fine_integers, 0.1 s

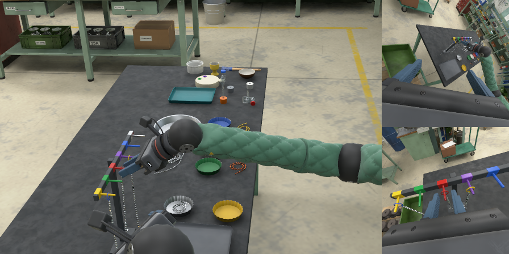R 965 96 290, 70 44 -56, 53 -85 0, 29. L 554 400 470, 78 -32 -54, -10 -91 39, 110. Camera -1 780 1050, 63 -61 -48, -72 -70 -5
96523,9615,29034,-24647,-7131,-13135,2888,55429,40009,47041,24468,1202,12081,11000

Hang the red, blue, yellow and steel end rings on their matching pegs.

93720,7940,29056,-24616,-7122,-13154,2888,55393,39972,47071,24472,1193,12102,11000
